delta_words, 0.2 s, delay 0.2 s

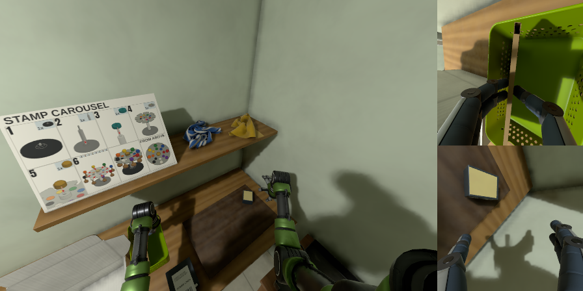R 305 769 598, -2 72 69, -3 -69 72, 126, tips 0 -75 146, 12 74 146, -12 74 146. L -405 849 345, -53 82 -21, 70 56 44, 5, tips 0 12 145, 12 -10 147, -12 -10 147. Base. Camera 945, 0 58 81, 100 0 0

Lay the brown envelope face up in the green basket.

R right 0t500500500i500500500 L right 2 down 1 away 1 tipaway 1 tipright 4 open 29t500517500i500482500m500482500 B500500500
